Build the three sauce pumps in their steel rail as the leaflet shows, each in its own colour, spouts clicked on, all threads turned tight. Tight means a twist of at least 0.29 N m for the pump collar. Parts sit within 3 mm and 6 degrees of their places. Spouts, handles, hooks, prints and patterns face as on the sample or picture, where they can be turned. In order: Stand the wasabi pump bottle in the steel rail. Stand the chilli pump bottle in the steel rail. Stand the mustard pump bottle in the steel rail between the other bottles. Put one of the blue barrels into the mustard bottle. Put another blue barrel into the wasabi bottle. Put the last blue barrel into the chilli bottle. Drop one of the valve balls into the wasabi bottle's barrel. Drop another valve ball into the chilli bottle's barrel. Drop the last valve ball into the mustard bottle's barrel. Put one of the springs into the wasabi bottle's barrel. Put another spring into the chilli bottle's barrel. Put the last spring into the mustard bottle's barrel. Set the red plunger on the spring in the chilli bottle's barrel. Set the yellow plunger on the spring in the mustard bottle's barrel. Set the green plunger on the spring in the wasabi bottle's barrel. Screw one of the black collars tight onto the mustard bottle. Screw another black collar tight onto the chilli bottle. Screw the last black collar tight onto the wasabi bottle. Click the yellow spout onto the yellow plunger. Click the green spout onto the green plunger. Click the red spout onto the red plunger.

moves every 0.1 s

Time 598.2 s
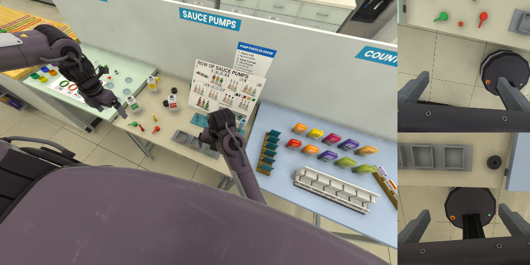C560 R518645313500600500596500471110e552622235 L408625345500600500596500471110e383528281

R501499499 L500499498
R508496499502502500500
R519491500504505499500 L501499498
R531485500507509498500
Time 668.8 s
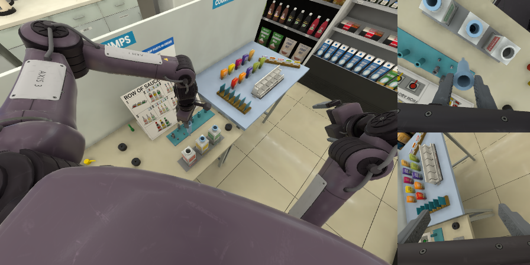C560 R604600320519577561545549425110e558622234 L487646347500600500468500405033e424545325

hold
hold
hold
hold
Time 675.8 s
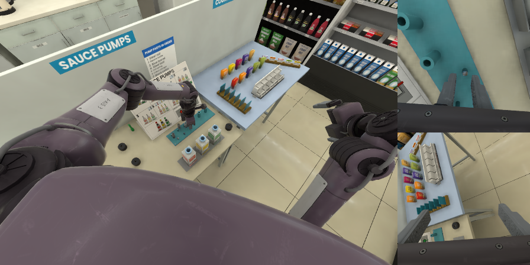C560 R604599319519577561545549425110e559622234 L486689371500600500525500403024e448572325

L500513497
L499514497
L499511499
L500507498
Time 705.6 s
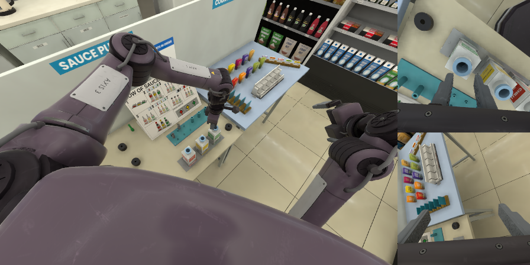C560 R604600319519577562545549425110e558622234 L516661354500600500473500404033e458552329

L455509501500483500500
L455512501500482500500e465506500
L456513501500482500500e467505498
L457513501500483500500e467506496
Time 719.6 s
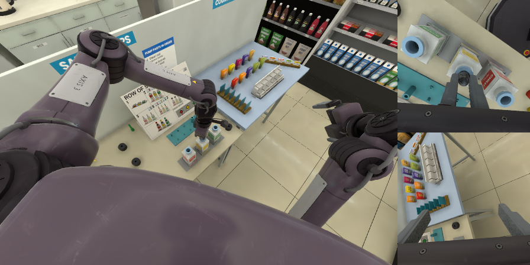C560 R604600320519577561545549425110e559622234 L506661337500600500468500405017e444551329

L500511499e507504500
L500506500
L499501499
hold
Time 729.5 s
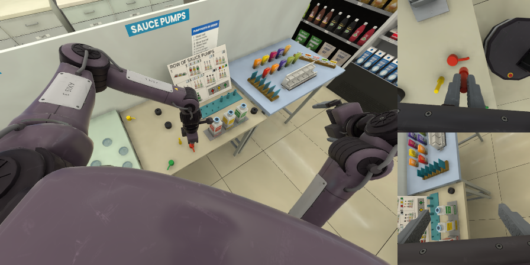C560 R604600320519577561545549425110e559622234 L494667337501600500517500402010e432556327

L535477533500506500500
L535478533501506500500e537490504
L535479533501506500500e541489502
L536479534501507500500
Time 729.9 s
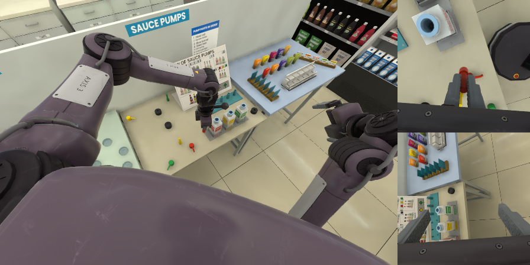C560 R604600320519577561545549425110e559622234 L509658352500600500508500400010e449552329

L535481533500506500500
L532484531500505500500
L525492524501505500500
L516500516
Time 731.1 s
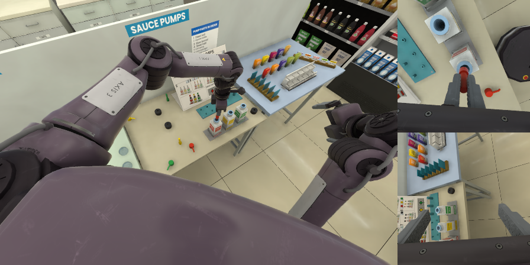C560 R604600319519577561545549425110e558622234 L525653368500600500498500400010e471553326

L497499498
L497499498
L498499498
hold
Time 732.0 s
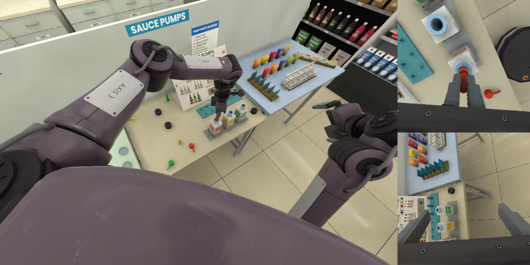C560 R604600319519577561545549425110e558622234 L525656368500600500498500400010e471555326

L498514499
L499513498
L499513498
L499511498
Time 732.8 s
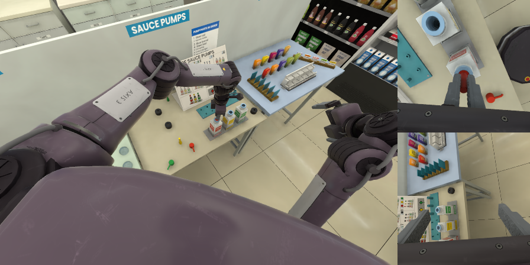C560 R604600320519576562545549426110e559623235 L526661369500600500498500400010e475559325

L499504498
L499501498
hold
hold
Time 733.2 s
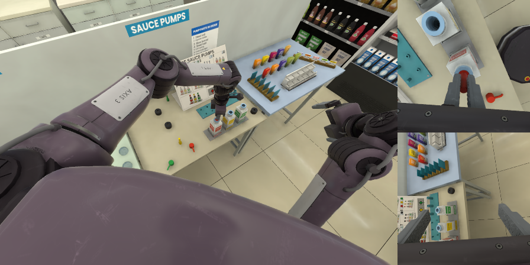C560 R604600320519577561545549425110e558622234 L525661368500600500498500400010e474558325

hold
hold
L499500498500500500521
L499499498
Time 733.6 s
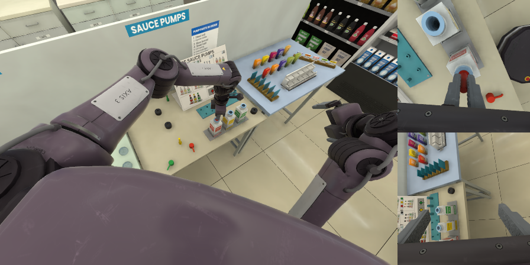C560 R604600320519577561545549425110e558622234 L525661368500600500498500400010e474558325

hold
hold
L498498499
hold
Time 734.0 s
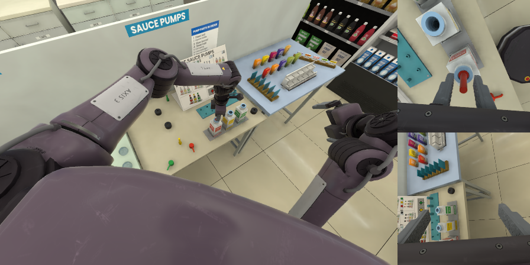C560 R604600319519577561545549425110e558622234 L525661368500600500498500400031e473558325

hold
hold
L499488499
L496477499
L484476501500496500500e484481507
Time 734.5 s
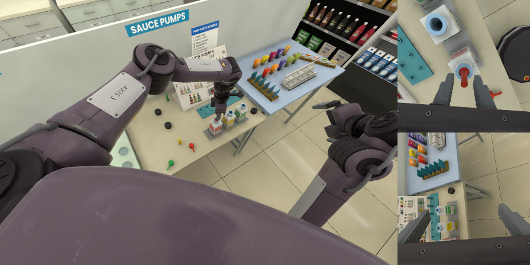C560 R604600319519577561545549425110e558622234 L525656368500600500498500400031e471555326

L470483502500492500500e472484508
L458497505500490500500
L452511506499488500500
L450520501499487500500
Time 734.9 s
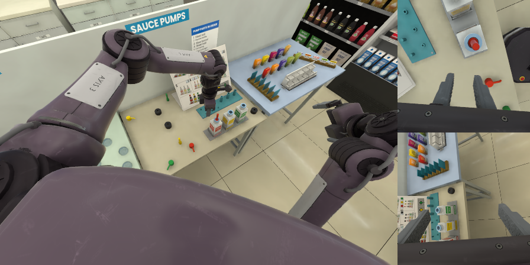C560 R604599319519577562545549425110e559622234 L509654370500600500513500401031e456551329

L452522496500488499500
L455522487500488500500
L458521478500487500500
L462521471500487500500
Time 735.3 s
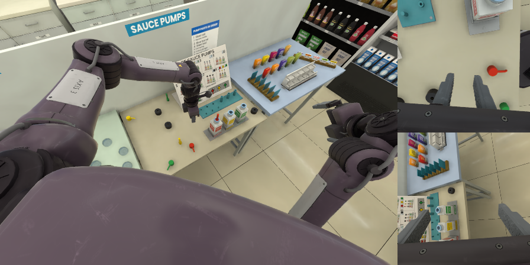C560 R604599319519577561545549425110e559622234 L491663366500600500530500405031e436556328

L466521467500488500500e467507492
L470522465500488500500
L474522467500489500500
L481520476500491500500
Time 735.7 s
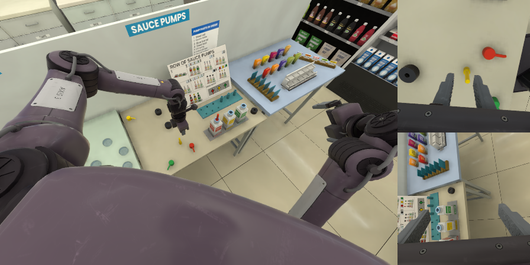C560 R604600320519577562545549425110e559622234 L477673352500600500547500412031e422560323

L489516486500494500500
L495509493
hold
hold
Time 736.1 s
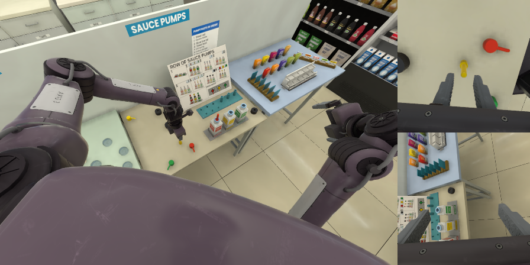C560 R604600320519577561545549425110e559622234 L472679347500600500554500416031e420562322

hold
hold
hold
L502499499
L502499500
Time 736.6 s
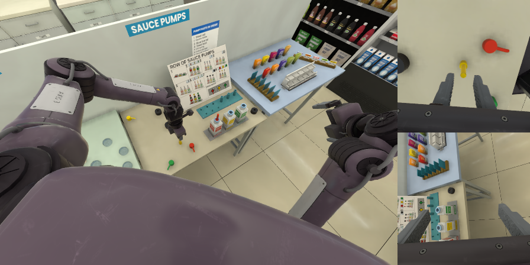C560 R604600320519577561545549425110e559622234 L473679347500600500554500416031e420562322

hold
hold
hold
L499505498
L498513498
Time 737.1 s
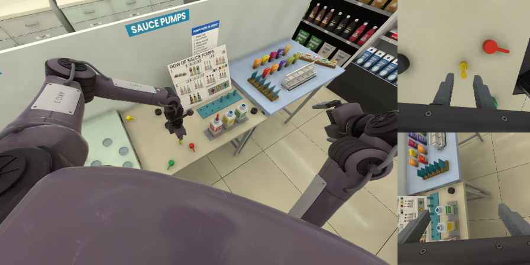C560 R604600320519577561545549425110e559622234 L473680347500600500554500416031e420563322

L498519498
L499521499
L500519499e511508502
L501514499e510507502
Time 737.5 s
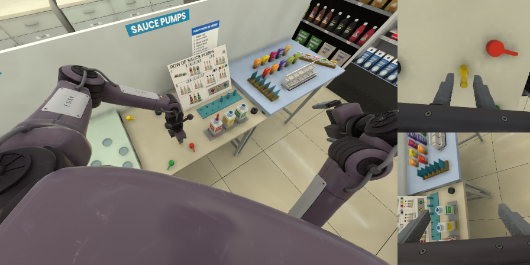C560 R604600320519577561545549425110e559622234 L472689347500600500554500416031e424567322

L500506499
hold
hold
L500499499500500500469
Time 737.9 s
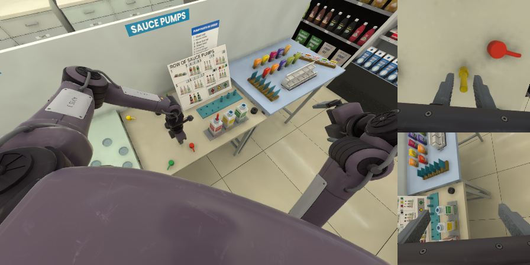C560 R604599320519577561545549425110e559622234 L472690347500600500554500416031e424568322

hold
hold
hold
hold
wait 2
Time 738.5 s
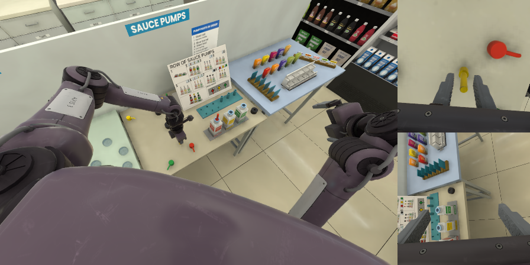C560 R604599320519577561545549425110e559622234 L472690347500600500554500416031e424568322

hold
hold
hold
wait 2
L501489499
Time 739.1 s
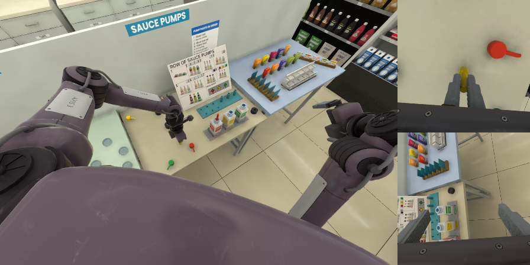C560 R604599320519577561545549425110e559622234 L472690347500600500554500416010e424568322

L504477499500501500500
L513467500500504500500
L521461499500506500500
L526460499500507501500e513481508
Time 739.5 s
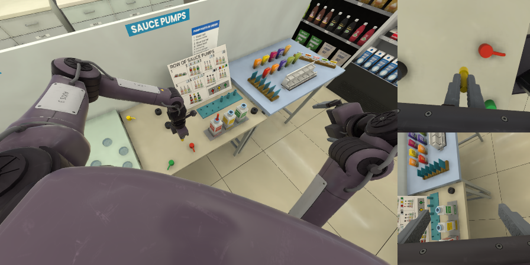C560 R604599320519577561545549425110e559622234 L476679347500600500550500414010e423562323

L527463499500507501500e516483508
L523473499500506500500e514488506
L516483499500504500500
L508491499500502500500
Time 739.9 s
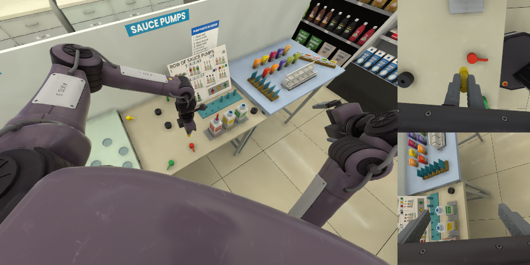C560 R604600320519577561545549425110e559622234 L487665347500600500541500409010e428556326

hold
hold
hold
hold
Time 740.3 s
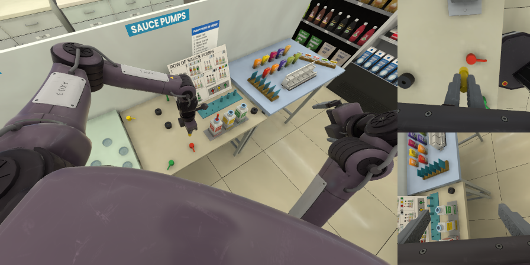C560 R604600320519577561545549425110e559622234 L488664347500600500541500409010e428556326

hold
L500500499
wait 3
B502500500
B507498500
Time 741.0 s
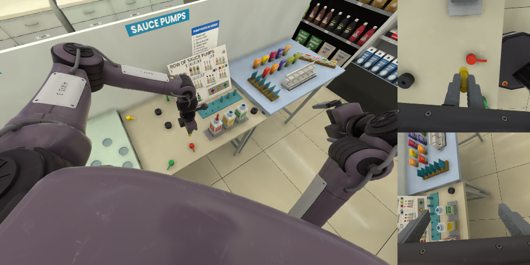C560 R604599320519577562545549425110e559622234 L488665347500600500541500409010e428556326

B514496500
B522494500
B529492500
R502501501 B534490500
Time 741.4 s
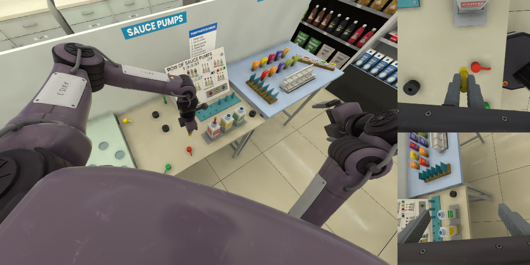C560 R604599320519577562545549425110e560622236 L488665348500600500541500409010e429556327

B539489499
B543488499
B546488500
B547487500
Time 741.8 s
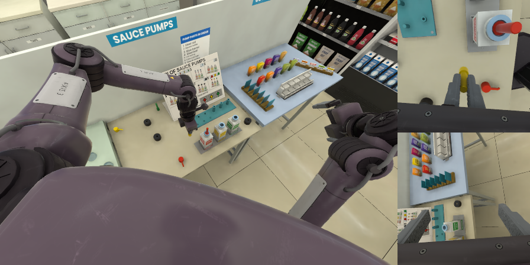C560 R604600320519577562545549425110e559622234 L488665347500600500541500409010e428556326

B548487500
B547487500
B545488499
L499499498 B542488499
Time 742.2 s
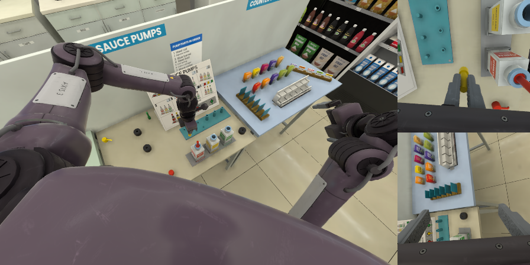C560 R604600319519577561545549425110e559622233 L488665347500600500541500409010e428556325

B537490500
B532491500
B526493500
B520494500
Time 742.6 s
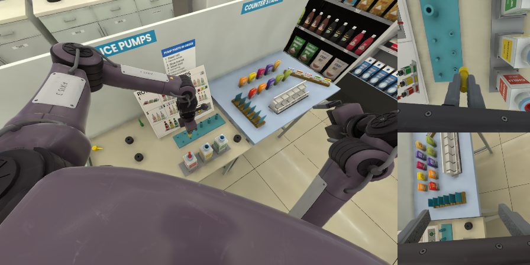C561 R604600319519577561545549425110e558622233 L487665346500600500541500409010e427556325

B512497500
B505499500
hold
hold
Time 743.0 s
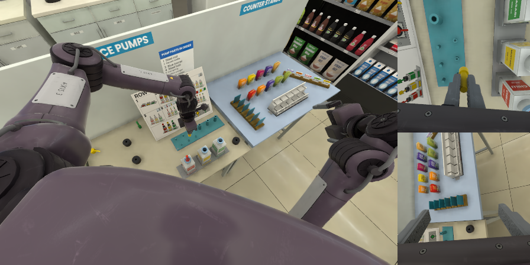C560 R604600319519577561545549425110e558622233 L487665346500600500541500409010e428556325

hold
hold
hold
hold
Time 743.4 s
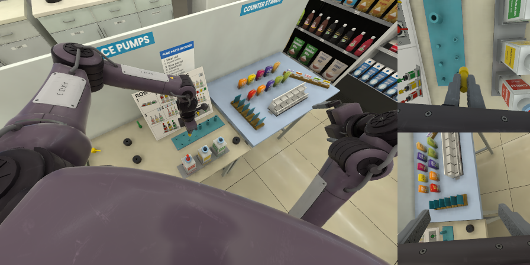C560 R604600320519577561545549425110e559622234 L488665347500600500541500409010e428556326

hold
hold
hold
L502493497500503500500
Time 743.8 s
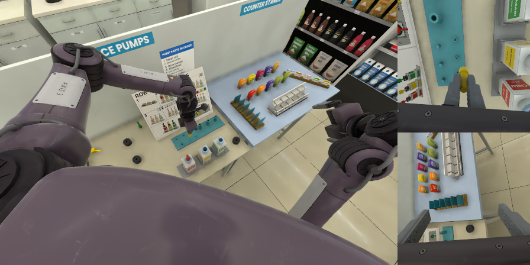C560 R604600319519577561545549425110e559622234 L488665347500600500541500409010e428556326

L504486494500507500500
L509482487500511500500
L514481480500513500500
L518483475500515500500
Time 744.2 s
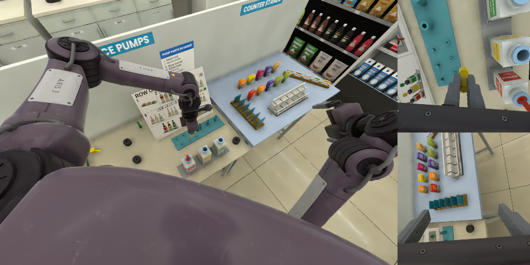C560 R604600319519577561545549425110e559622234 L492658342500600500526500404010e429553326

L520485472500516500500
L522488471500516500500
L521490472500515500500e519495504
L520492473500515500500e522493504
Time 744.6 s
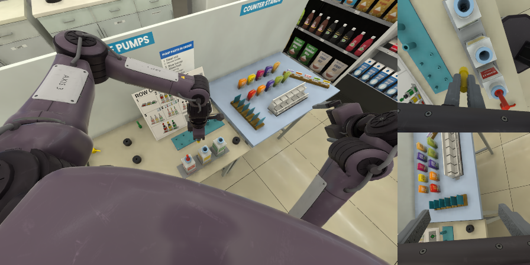C560 R604600320519577561545549425110e559622234 L501652330500600500502500400010e435550328

L518495475500514500500e522496503
L513499481500510500500e517501502
L508503487500507500500e510503501
L504503494e505503501
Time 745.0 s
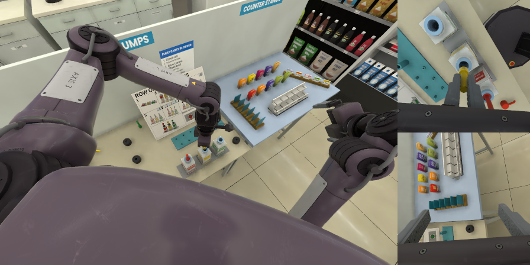C560 R604599320519577561545549425110e559622235 L507651322500600500486500401010e442549329

Re499498501
hold
L499499499
hold
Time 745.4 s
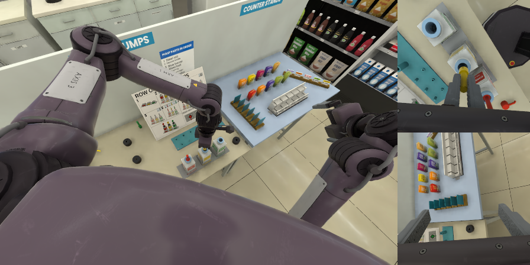C560 R604600320519577561545549425110e559622234 L508652322500600500485500401010e443549329

hold
hold
L499499500
hold
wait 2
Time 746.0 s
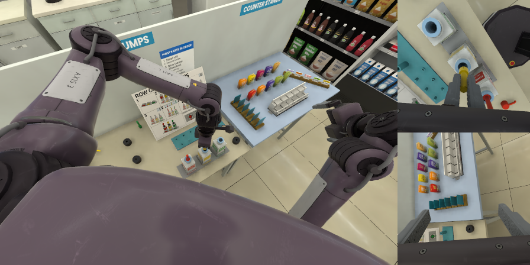C560 R604600320519577561545549425110e559622234 L508652322500600500485500401010e443549329

L502503500
L503508501
L502512500500501500500
L500513500
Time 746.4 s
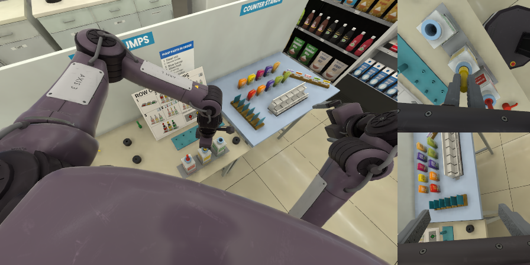C560 R604600320519577561545549425110e559622234 L509655322500600500485500401010e444551329

L499513499
L499513499
L500512499
L500509499
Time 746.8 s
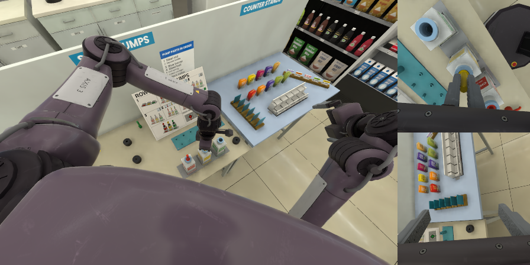C560 R604599320519577562545549425110e559622234 L509660323500600500484500401010e445554329

L500507499
L500508499
hold
hold
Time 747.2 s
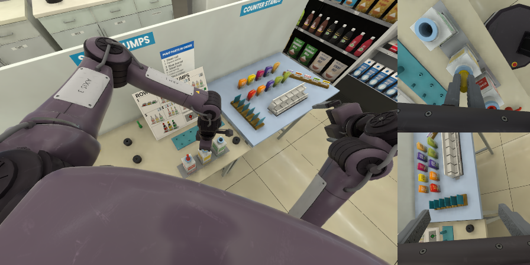C560 R604600320519577562545549425110e559622235 L509661323500600500484500401010e446555330

L500504499
L500501499
hold
hold
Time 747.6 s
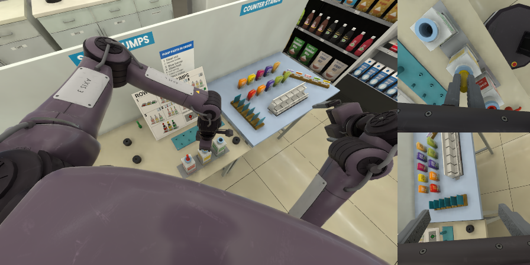C560 R604600320519577561545549425110e559622234 L509660323500600500484500401010e445554329

hold
hold
L500500499500500499521
L500499499
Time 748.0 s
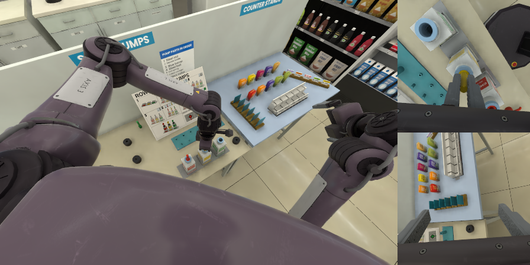C560 R604599320519577561545549425110e559622234 L509661323500600500484500401010e445554329

hold
hold
hold
L499499499
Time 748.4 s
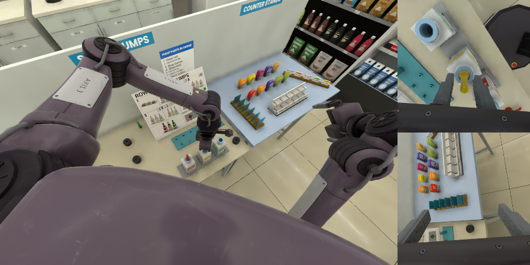C560 R604599320519577561545549425110e559622234 L509660322500600500484500401031e445554329

hold
hold
L500490499
L499481500500499500500
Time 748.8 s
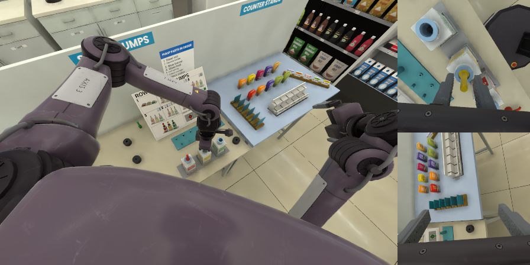C560 R604600320519577561545549425110e559622234 L509659322501600500484500401031e444553329

L493475504500497500500
L485474508500494500500
L477484515500491500500
L472498519500490501500
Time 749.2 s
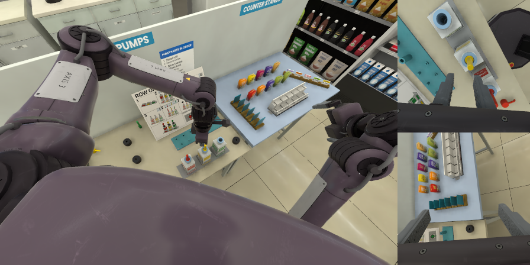C560 R604600320519577562545549425110e558622234 L503649327501600500493500400031e436549329

L476505516500492501500
L485507510500494500500
L493504504
hold
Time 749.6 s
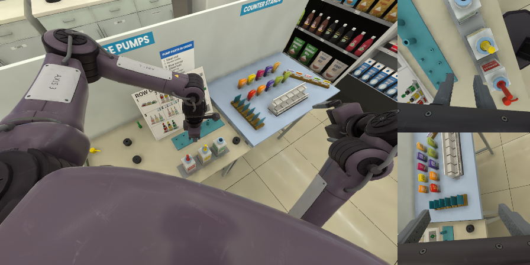C560 R604599320519577561545549425110e559622234 L496652332500600500502500400031e430549327

hold
hold
hold
hold
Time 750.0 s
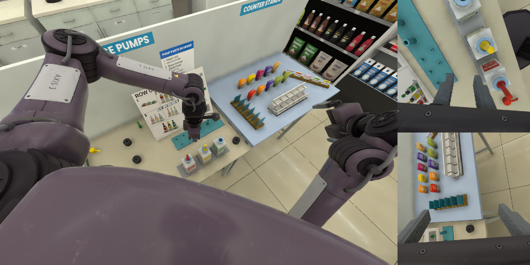C560 R604599320519577561545549425110e559622234 L496652332500600500502500400031e430549327

B501504505
B502514519
L498500500 B503527537
B503535548
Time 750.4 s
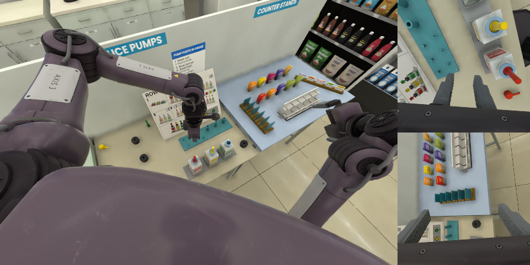C560 R602600320518577562545549426110e558622233 L494651332499600500502500400031e430550328

B503536548
B503529538
B502515520
hold
